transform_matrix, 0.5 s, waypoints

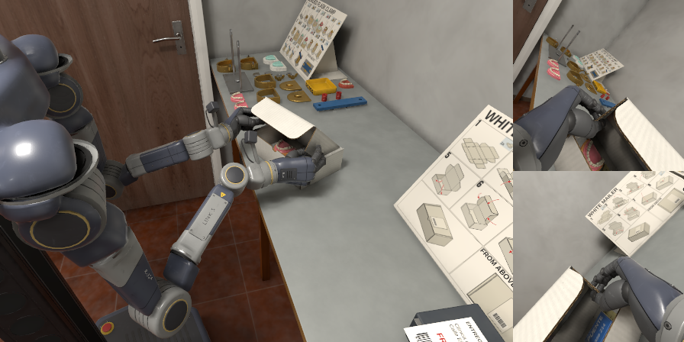R 618 -71 104, 86 50 -13, 51 -86 6, 2, tips 16 37 123, 24 55 126, 6 53 125, -10 43 56, -22 42 51. L 597 141 106, 94 -32 -13, -33 -94 -7, 1, tips 15 -39 124, 24 -55 127, 6 -55 124, -10 -43 56, -22 -42 51. Base. Camera 169 -624 598, 35 70 -62, 88 -47 -3
right matrix: 0.085 0.510 0.856 0.618 0.122 -0.858 0.500 -0.071 0.989 0.063 -0.135 0.104; gripper: 0.002; thumb: 0.016 0.037 0.123; index: 0.024 0.055 0.126; middle: 0.006 0.053 0.125; ring: -0.010 0.043 0.056; little: -0.022 0.042 0.051
left matrix: 0.098 -0.331 0.939 0.597 -0.105 -0.941 -0.321 0.141 0.990 -0.067 -0.127 0.106; gripper: 0.001; thumb: 0.015 -0.039 0.124; index: 0.024 -0.055 0.127; middle: 0.006 -0.055 0.124; ring: -0.010 -0.043 0.056; little: -0.022 -0.042 0.051
base: 0.000 0.000 0.000

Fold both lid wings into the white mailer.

right matrix: 0.084 0.534 0.841 0.618 0.126 -0.843 0.523 -0.064 0.989 0.062 -0.138 0.102; gripper: 0.016; thumb: 0.016 0.029 0.124; index: 0.023 0.065 0.126; middle: 0.006 0.062 0.125; ring: -0.010 0.042 0.058; little: -0.021 0.041 0.051
left matrix: 0.111 -0.359 0.927 0.598 -0.105 -0.931 -0.348 0.132 0.988 -0.059 -0.141 0.102; gripper: 0.000; thumb: 0.016 -0.056 0.118; index: 0.020 -0.039 0.121; middle: 0.005 -0.045 0.120; little: -0.021 -0.041 0.052
